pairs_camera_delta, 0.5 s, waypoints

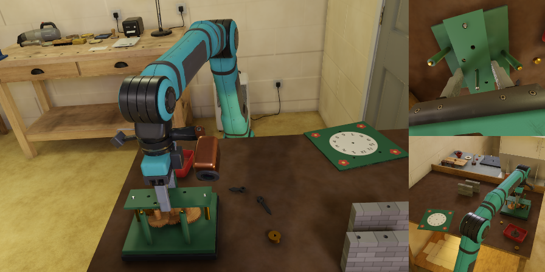R -78 125 687, 10 85 51, 6 -52 85, 57. Base. Camera 1453, -10 -85 -51

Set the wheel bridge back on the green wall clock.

position x=+1 y=+8 z=+5 grip=-10 | base forward=+0 left=+0 turn_left=+0.0
